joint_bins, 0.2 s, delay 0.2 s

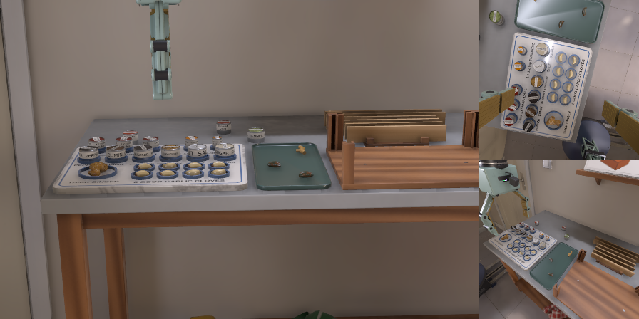R joints 58 38 109 0 34 28, 416 -620 174, 0 0 -100, -100 -7 0, 176. Torso joints 165. Camera -1025 -741 472, 96 -1 -29, -2 -100 -1

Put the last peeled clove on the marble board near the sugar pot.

done
